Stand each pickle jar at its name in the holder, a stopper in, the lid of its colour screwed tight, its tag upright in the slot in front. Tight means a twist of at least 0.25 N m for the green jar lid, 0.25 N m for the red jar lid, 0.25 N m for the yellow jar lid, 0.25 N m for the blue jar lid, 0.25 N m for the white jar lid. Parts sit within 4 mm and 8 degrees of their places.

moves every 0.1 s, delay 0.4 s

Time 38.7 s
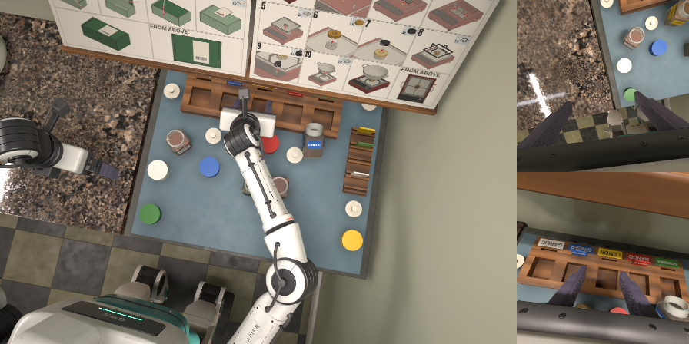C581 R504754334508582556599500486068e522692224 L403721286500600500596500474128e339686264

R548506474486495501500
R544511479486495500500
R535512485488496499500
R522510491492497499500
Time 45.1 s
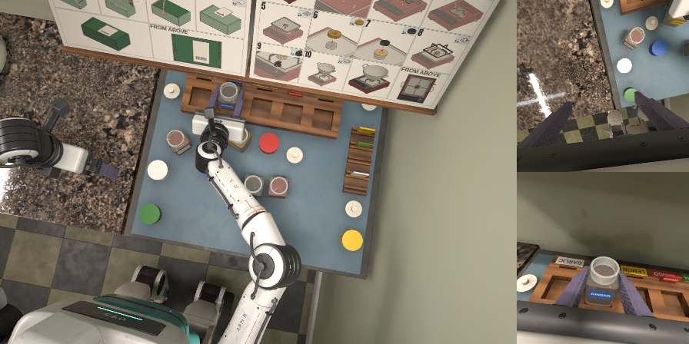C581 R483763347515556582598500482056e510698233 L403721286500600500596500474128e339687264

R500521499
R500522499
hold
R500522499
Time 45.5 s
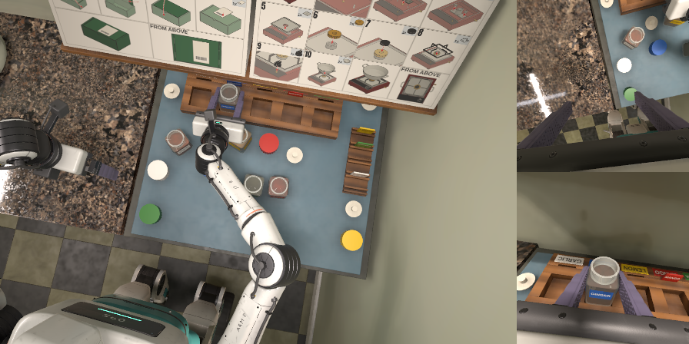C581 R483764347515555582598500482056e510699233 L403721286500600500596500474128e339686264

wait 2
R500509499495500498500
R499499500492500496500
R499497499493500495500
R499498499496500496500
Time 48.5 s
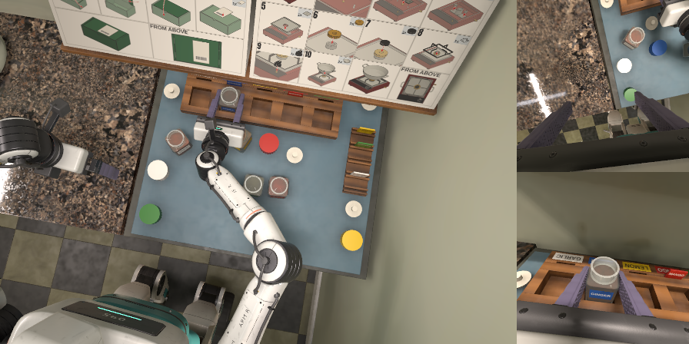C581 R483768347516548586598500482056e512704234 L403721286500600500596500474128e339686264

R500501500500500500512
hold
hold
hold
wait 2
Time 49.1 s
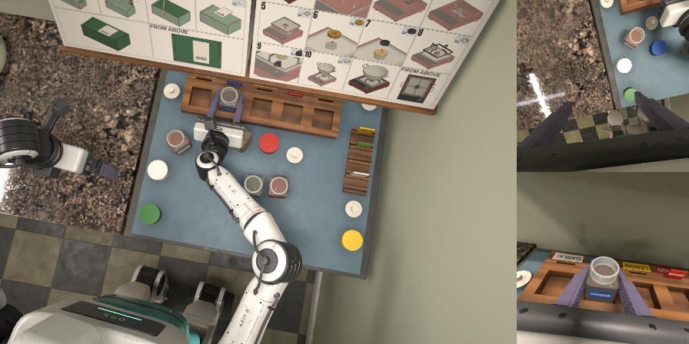C581 R483769347516548586598500482070e512704234 L403721286500600500596500474128e339686264

hold
R500498497
R499496492
R498492486
R496488480e508485492
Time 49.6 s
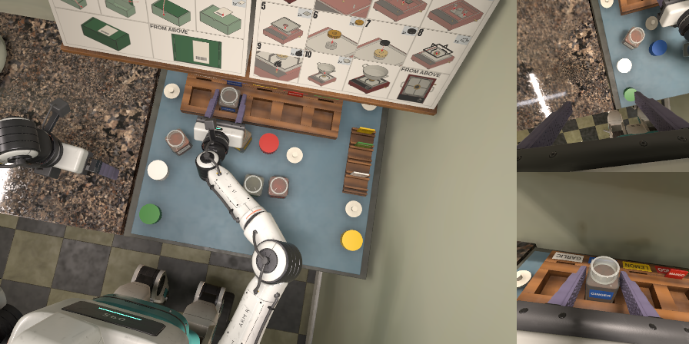C581 R483769347516548586598500482068e512704234 L403721286500600500596500474128e339686264

R496486475
R495485472
R495483471
R495483471e509482488
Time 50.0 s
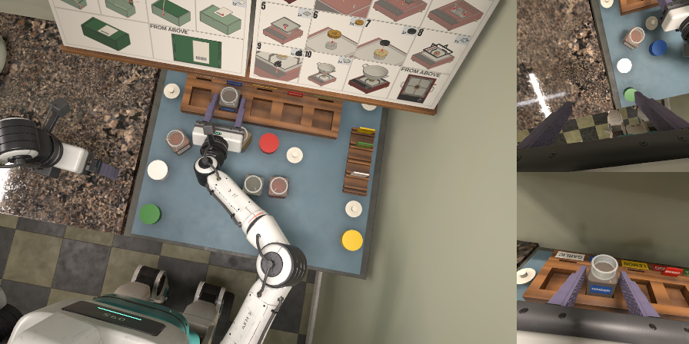C581 R482765341516548586598500482068e515700231 L403722286500600500597500474128e339686264

R499486476499500500500
R507487482498500500500
R526485487495500501500
R544482489494500501500e526483468
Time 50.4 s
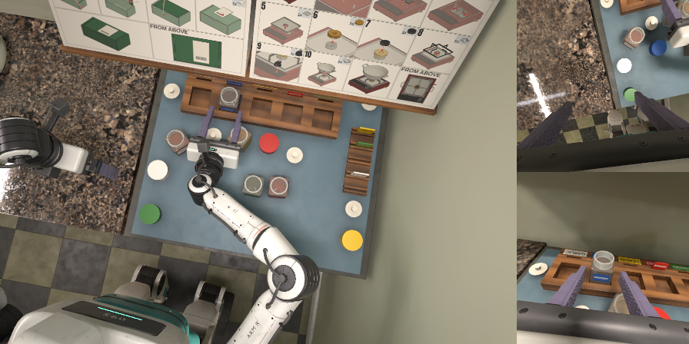C581 R479757327516548586598500482068e520693226 L403721286500600500596500474128e339686264

R553483490494500501500e530490464
R555487490494500501500e532502464
R557493490494500501500e530509466
R558496490494500501500e526513468
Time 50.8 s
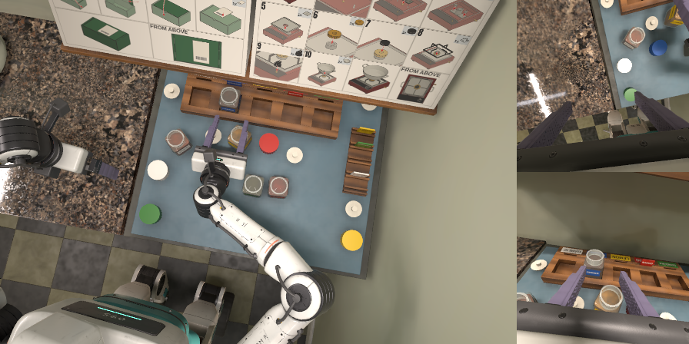C581 R490751322515553583598500482068e529687216 L403721286500600500597500474128e339686264

R558499490494500501500e521512471
R557503489495500501500e516509475
R557507489496500500500e516515476
R557510489496500500500e514519480
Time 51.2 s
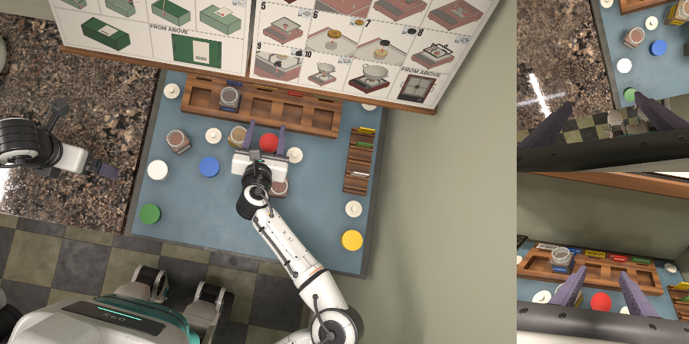C581 R515747317514561578598500482068e542690201 L403722286500600500597500474128e339686264

R557514488496500500500
R556516489496500500500
R555518489497500500500
R553520489498500500500
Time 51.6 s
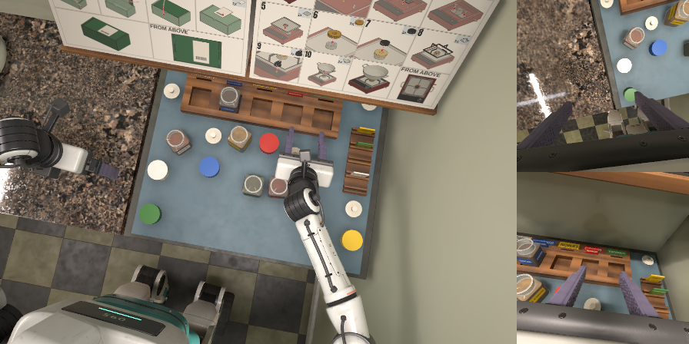C581 R540750312513566574598500482068e549696190 L403721286500600500596500474128e339686264

R547521490e503510495
R539520491
R528514494
R517509497
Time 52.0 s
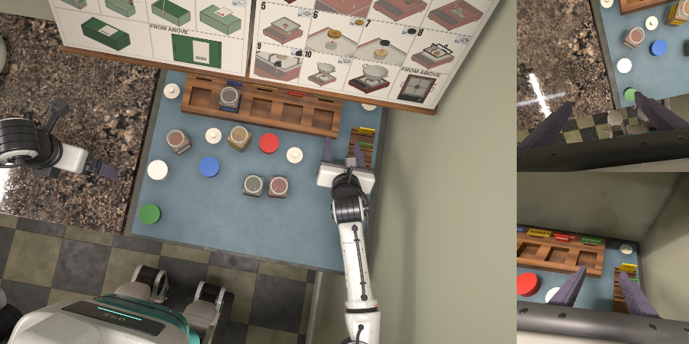C581 R565758308512570571599501483068e552703185 L403721286500600500596500474128e339686264

R507504499
hold
hold
R501503503500500500487
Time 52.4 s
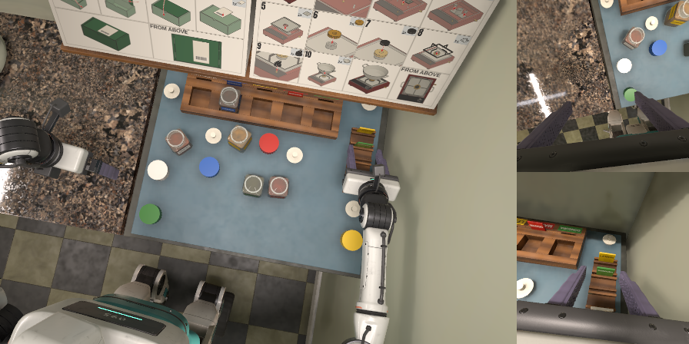C581 R577764305512570571599500483068e553707184 L403721286500600500596500474128e339687264

R502507506
R502511510500500499500
R502513514
R502514515
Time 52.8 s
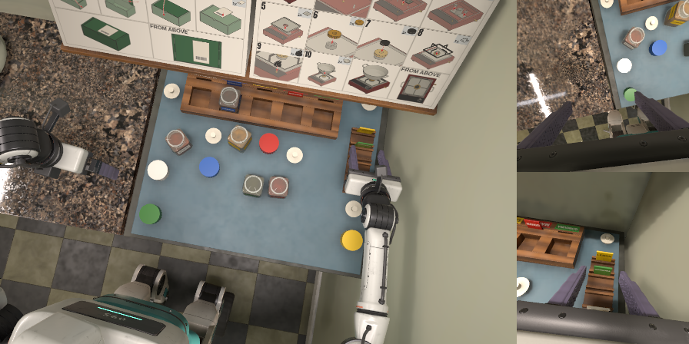C581 R578765305512570571598500483068e552707185 L403721286500600500596500474128e339687264

R503514514
R502509509
R501504504
hold
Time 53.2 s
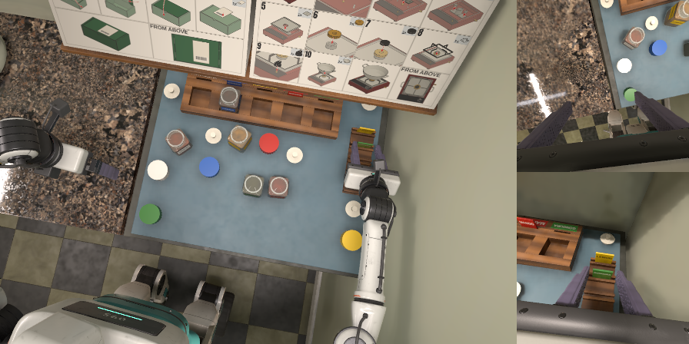C581 R579771311513570571599500483055e551710192 L403721286500600500596500474128e339687264

hold
hold
R500500500500500500460
R500500500500500500460
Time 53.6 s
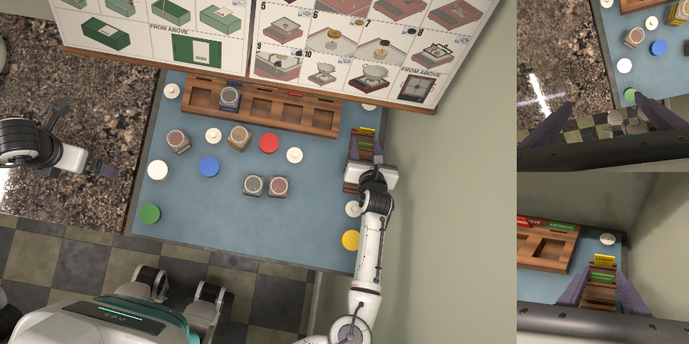C581 R579773313513569571599499483055e550712195 L403721286500600500596500474128e339687264

R500500500500500500460
hold
R500500500500500500460
R500500500500500500490
R500500500500500500490
R500500500500500500490
hold
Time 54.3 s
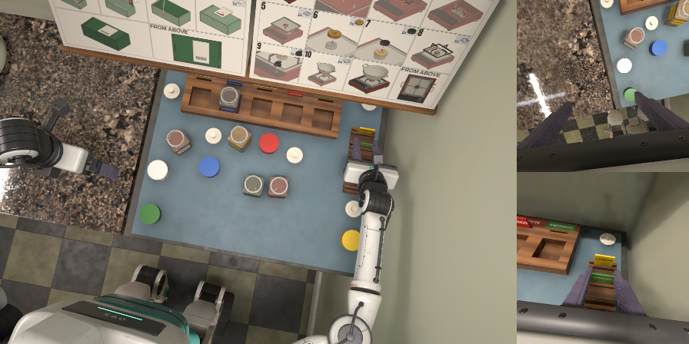C581 R579773313513569571598499483043e550712195 L403721286500600500596500474128e339687264

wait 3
R500497500
R500492500
R499484500
R497477502
R486470510e496484506
R474468521e491481516
R468478532499500500500e484487528
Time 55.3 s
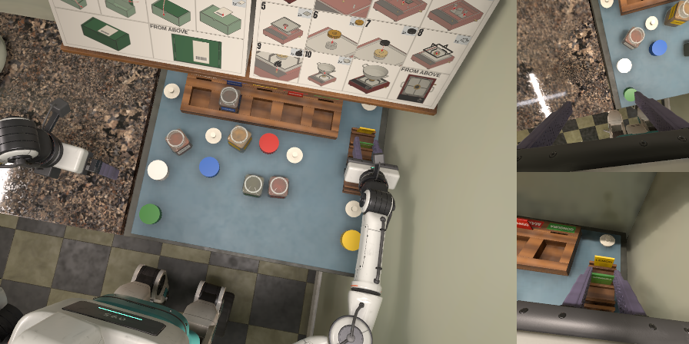C581 R579769313513569571599499483043e550710194 L403721286500600500596500474128e339687264

R466492540e478495537
R468504544e473502542
R471509544
R476512539
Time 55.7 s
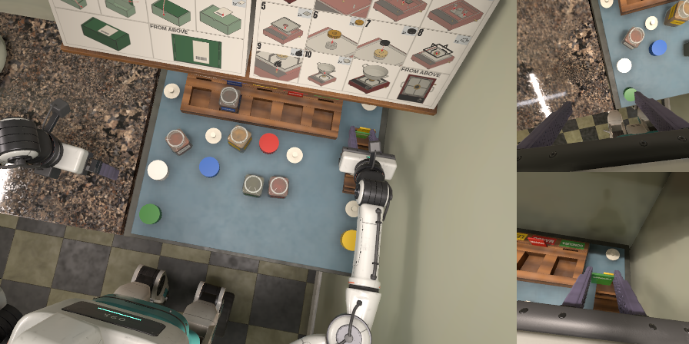C581 R568757324512570570599500483043e546704201 L403721286500600500597500474128e339686264

R481512533
R488510522
R493507513
R498503506
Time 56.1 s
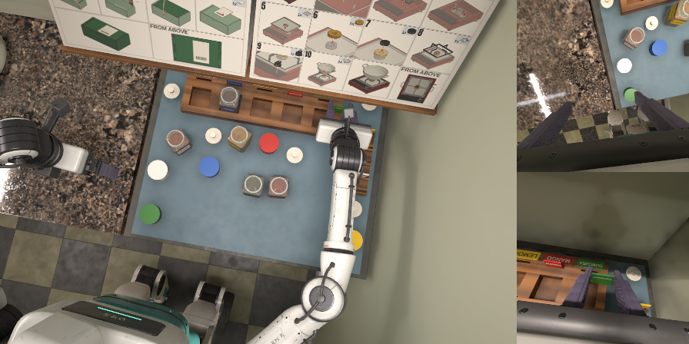C581 R557761340512570570599500483043e532707220 L403721286500600500596500474128e339686264

hold
R500499500
hold
R500499500501499499500
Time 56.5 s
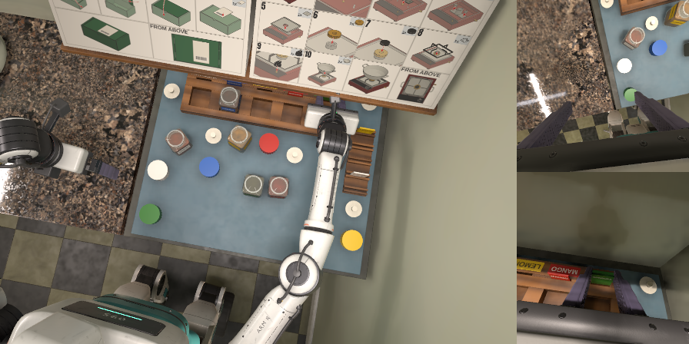C581 R553764347512570570599500483043e524712227 L403721286500600500596500474128e339686264

R500501500504499495500
R499503499506500492500
R498504498505500495500
R499504499
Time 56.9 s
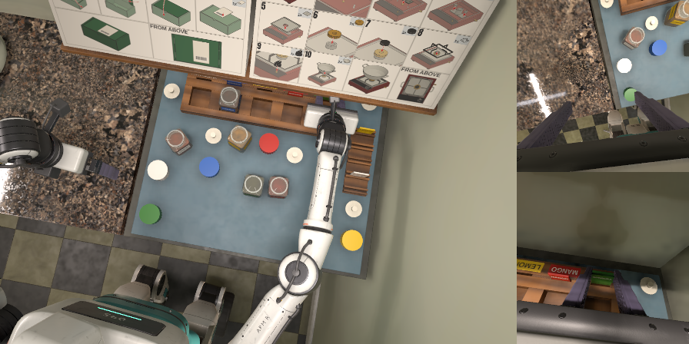C581 R553764347513569571599499483043e525712227 L403721286500600500596500474128e339686264

R500504500500499500500
R501502501
R500500499
R499500497
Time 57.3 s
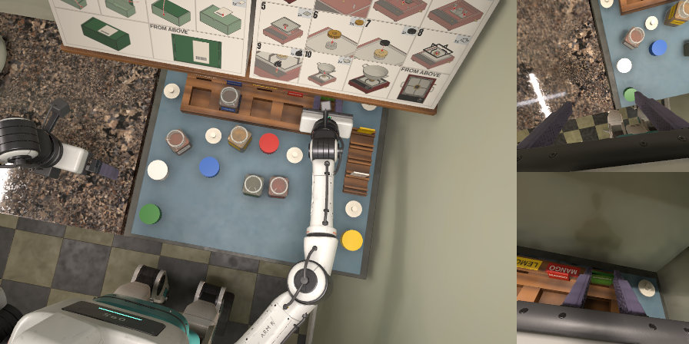C581 R552765347517563575598493483043e530710222 L403721286500600500596500474128e339686264

R499501498
R498502501500500501500
R498503502500500503500
R500503501501500504500
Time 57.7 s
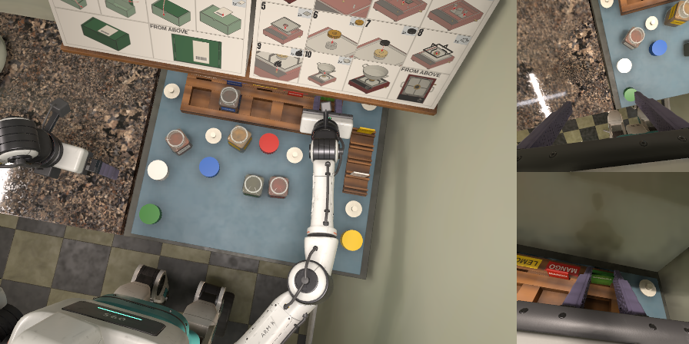C581 R552765346517564575598493484043e530710222 L403721286500600500596500474128e339686264

R502503500501500504500
R502503500501500503500
R501502501
R501501501500500501500
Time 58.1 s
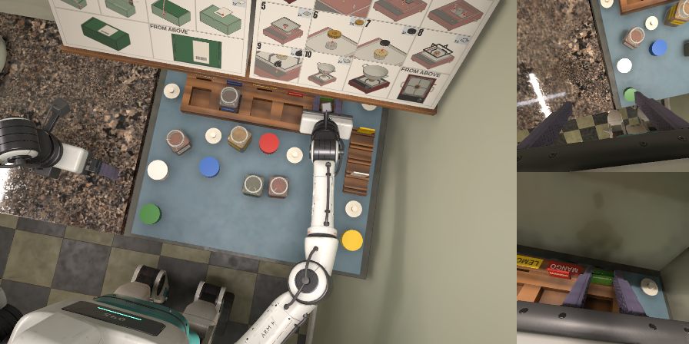C581 R552766346515564576599496484043e530711222 L403721286500600500596500474128e339686264

hold
hold
R500504501
R500507501
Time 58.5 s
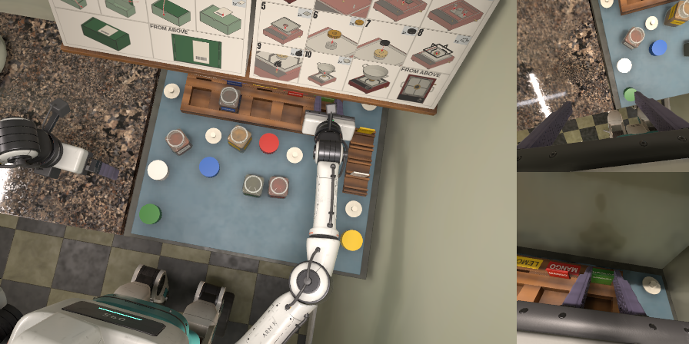C581 R553767346513564576599500484043e530713222 L403721286500600500596500474128e339686264

R500509501
R500508501
R500506501
R500505501
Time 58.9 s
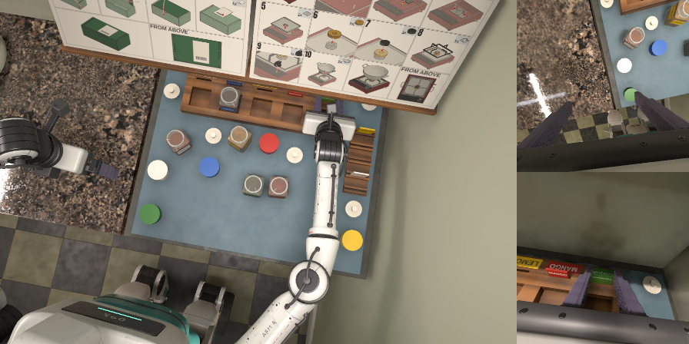C581 R553769346513564576599500484043e530714222 L403721286500600500596500474128e339686264

hold
hold
hold
R500501501498500500500
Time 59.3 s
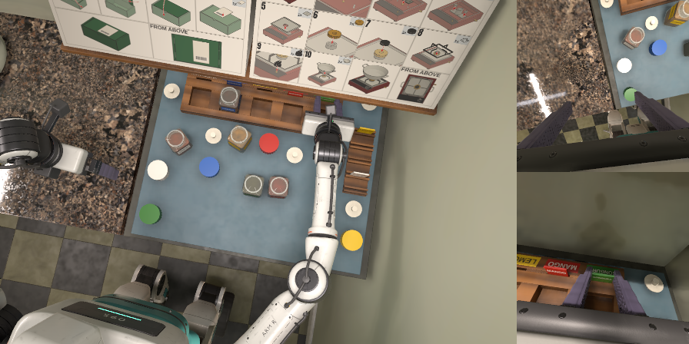C581 R553771346513564576599500483043e530715223 L403721286500600500596500474128e339686264

R500500501497499500500
R500500501497499501500
R500500501497500501500
R500501501
R501502500
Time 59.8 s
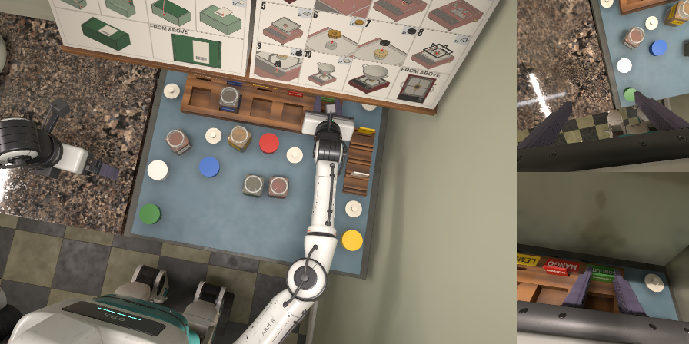C581 R553771347512567574599500484043e529715224 L403721286500600500597500474128e339686264

hold
hold
hold
R499500500500500500514
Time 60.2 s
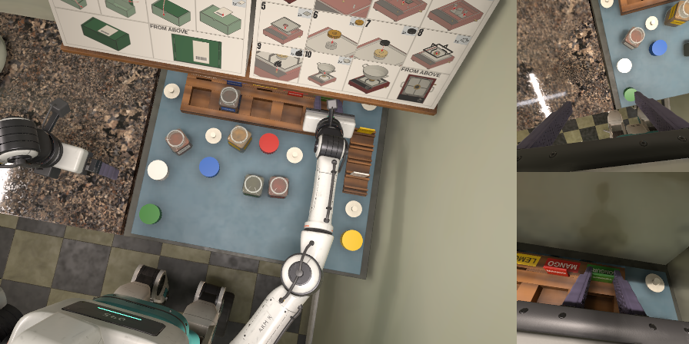C581 R553771347512568572599500484043e526716226 L403721286500600500596500474128e339686264

R500500500500500500512
hold
hold
hold
hold
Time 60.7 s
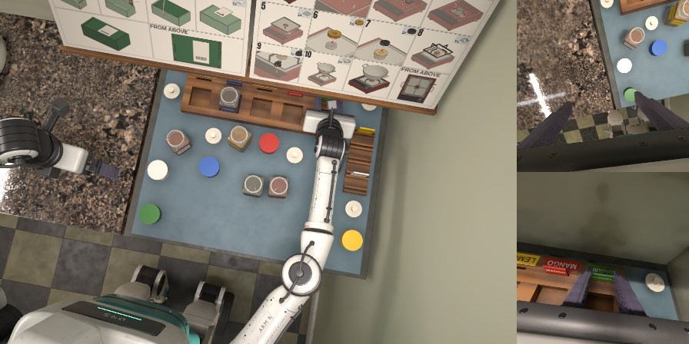C581 R553771347512568572599500484044e526716226 L403721286500600500596500474128e339686264

hold
hold
hold
R499498498
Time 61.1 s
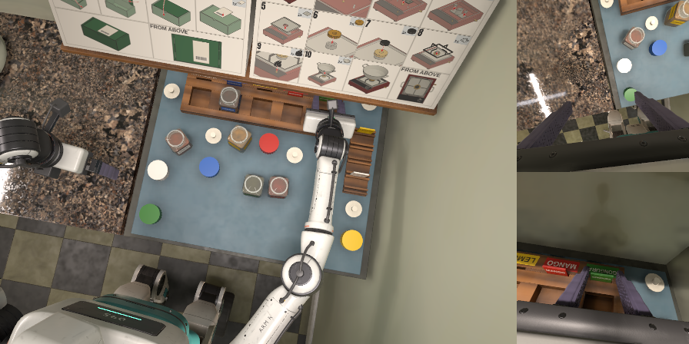C581 R553771347512568572599500484055e526716226 L403721286500600500596500474128e339686264

R499495495e507489493
R499489489
R498485484
R497483482
R500484481
R514489473499500500500
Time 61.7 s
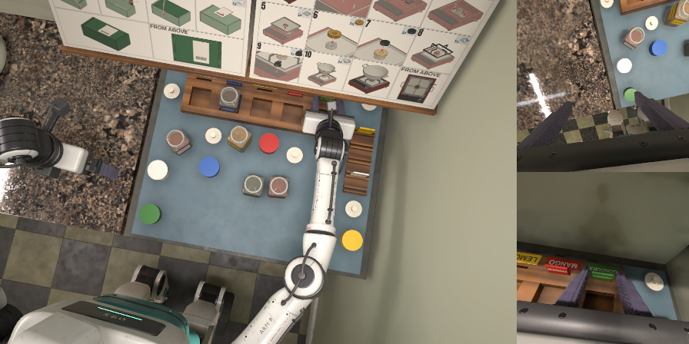C581 R552769344512568572599500484055e530712223 L403721286500600500596500474128e339686264

R530495464
R541500462499500501500e523499467
R544503466498500501500e517504472
R540504472
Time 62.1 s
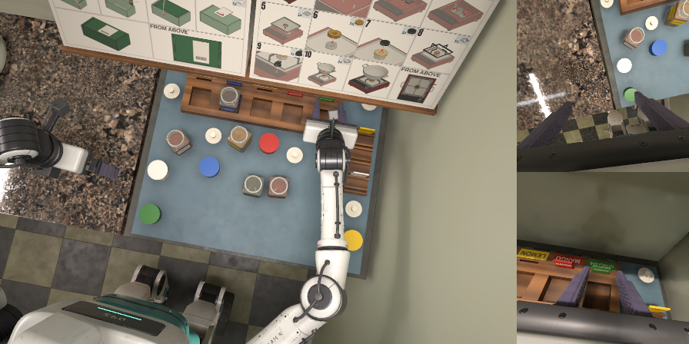C581 R554762335513568572599499483055e538704212 L403721286500600500596500474128e339686264

R534506478499501500500
R525505485
R516503492
R507502497
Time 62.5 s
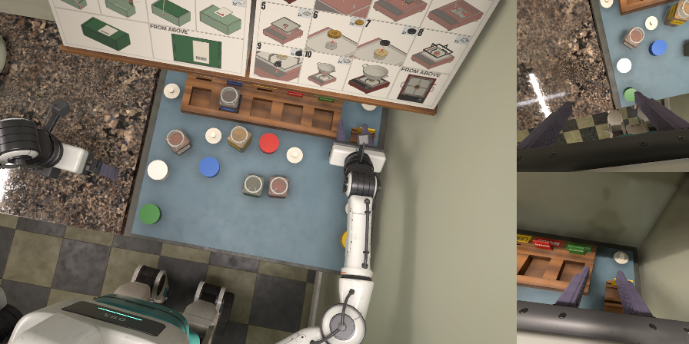C581 R572763320512569571599500483055e547706200 L403721286500600500596500474128e339687264

hold
hold
R501502503
R501506507
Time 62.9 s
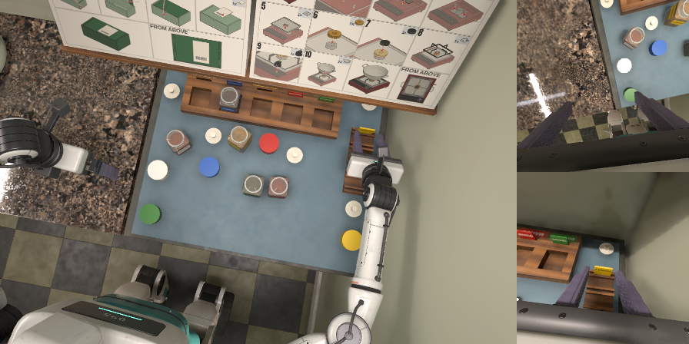C581 R580765316513570571598500483055e548708197 L403721286500600500597500474128e339686264

R502511511
R502514514
R503514515
R503513514
R502509509501501500500
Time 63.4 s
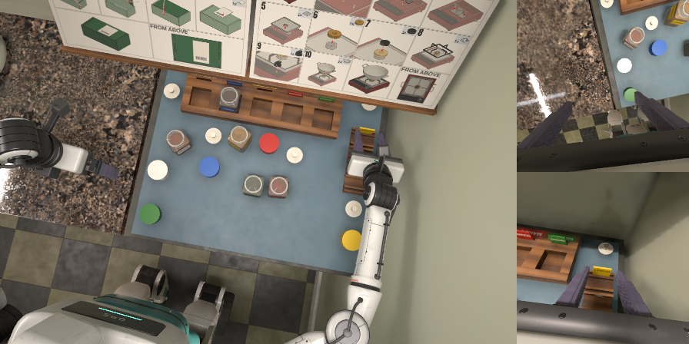C581 R580767317513570571598500482055e547710200 L403721286500600500596500474128e339686264

R501504504
hold
hold
hold
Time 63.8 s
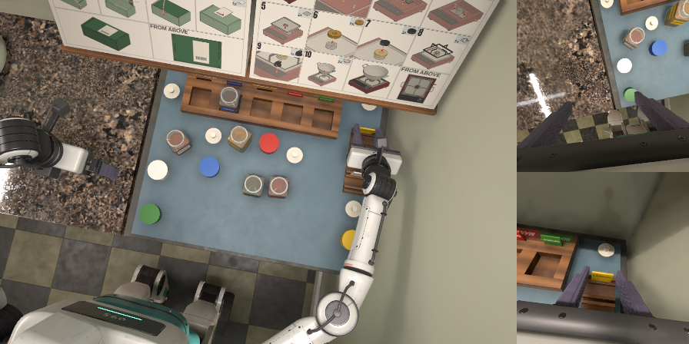C581 R581772324513570571598500483055e543715208 L403721286500600500596500474128e339686264

R500500500500500500460
R500500500500500500460
R500500500500500500460
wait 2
R500500500500500500490
R500500500500500500490
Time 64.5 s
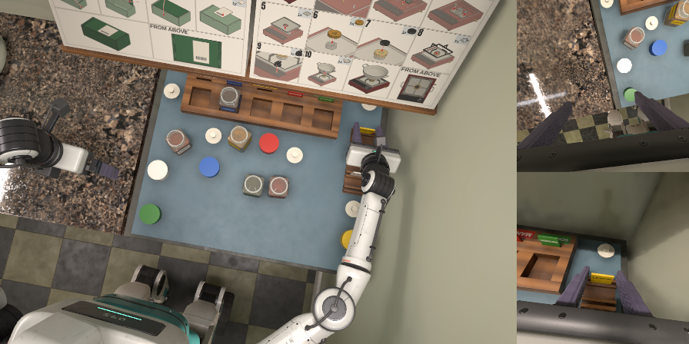C581 R581773324513569571598500482055e543716208 L403721286500600500596500474128e339686264

R500500500500500500490
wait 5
R500497500
R500493500
R499485500
R495478500
R479474502e502476493
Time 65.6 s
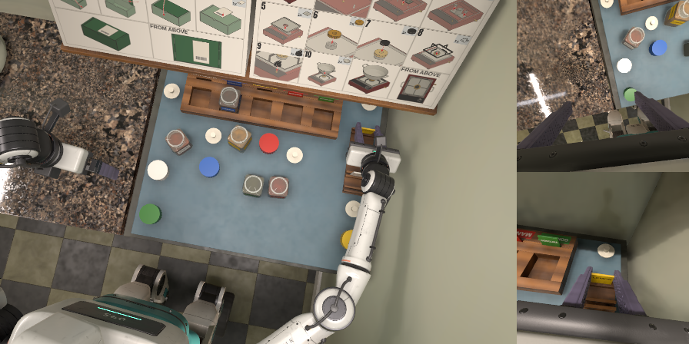C581 R581773324513569571598500482043e543716208 L403721286500600500596500474128e339686264

R462475505
R453481508499500500500
R449488511
R448494514
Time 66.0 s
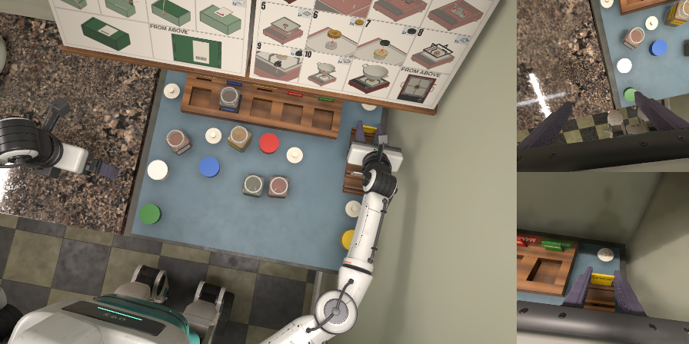C581 R577764325513569571598500482043e544709206 L403721286500600500596500474128e339686264

R448498517
R448501520
R449502522
R451504523
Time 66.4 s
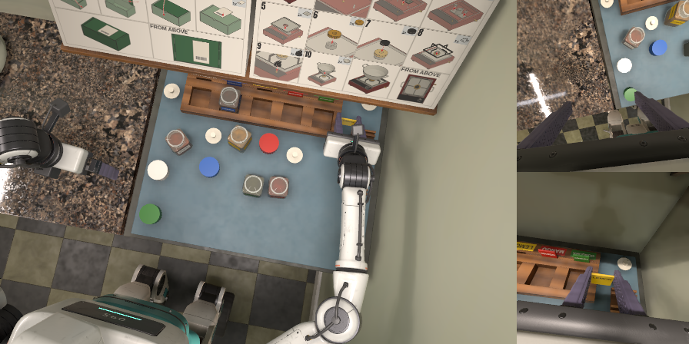C581 R558758328513569571598500482043e541700207 L403721286500600500596500474128e339686264

R452505525
R453507526
R455508527e466505528
R462508526501499500500e467507525
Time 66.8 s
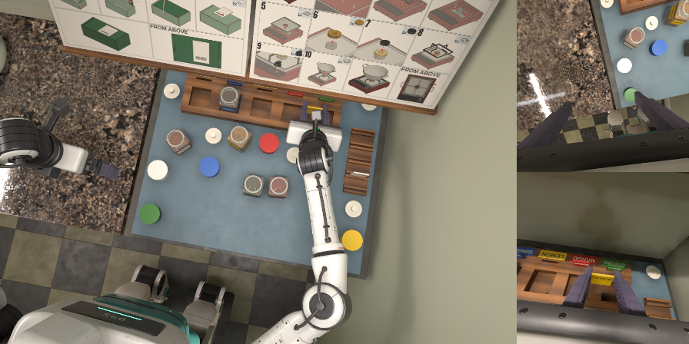C581 R536758337513570570598500482043e532698217 L403721286500600500596500474128e339686264

R469507522
R479506515
R488503510
R495501505
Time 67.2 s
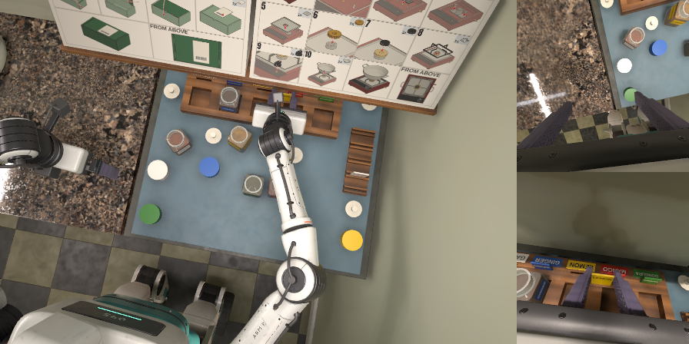C581 R514762350513570571598500482043e518701230 L403721286500600500596500474128e339686264

R498500501
hold
hold
R502502500501501504500
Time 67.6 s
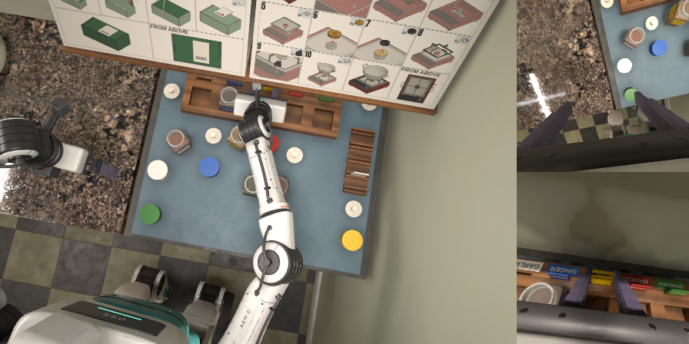C581 R507764355513569571598500482043e511704234 L403721286500600500596500474128e339686264

R502504500501502507500
R501505500501501506500
R500504501
R500502501
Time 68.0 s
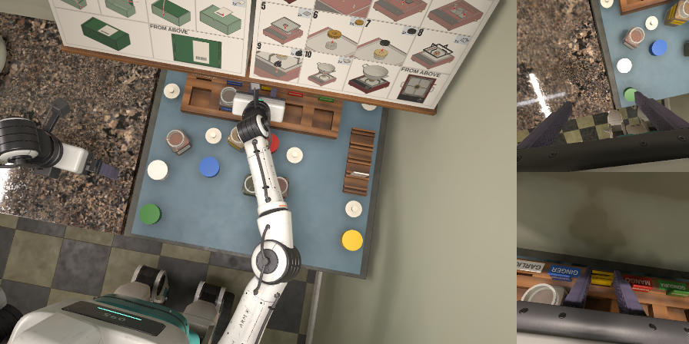C581 R507764355512569571598501482043e512705234 L403721286500600500596500474128e339686264

R500501501
R500501499
R500501496
R501501497500500499500
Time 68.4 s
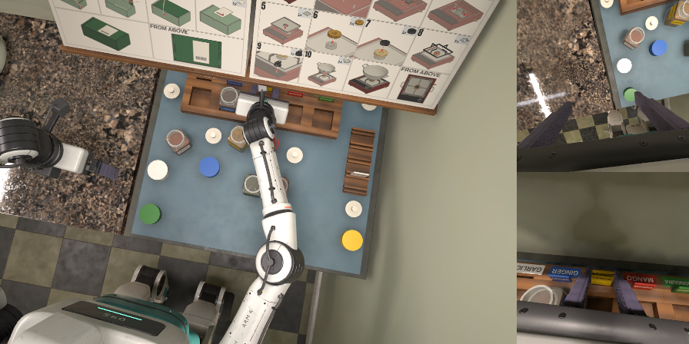C581 R508766355508569572598508481043e513706233 L403721286500600500596500474128e339686264

R502501499
R502502500498501497500
R500503501499500496500
R499504501499500496500
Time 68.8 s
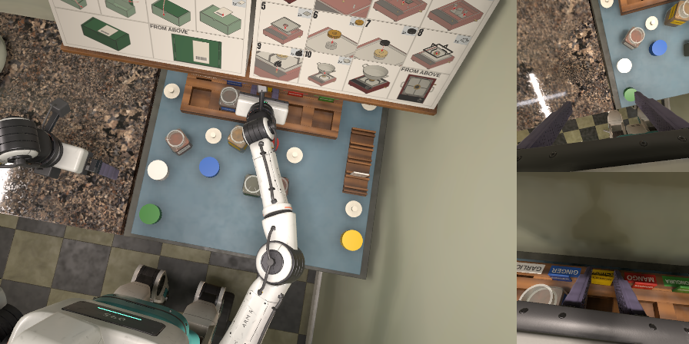C581 R508766355508568573598508481043e514706233 L403721286500600500596500474128e339686264

R499503501499500496500
R499502500
hold
hold
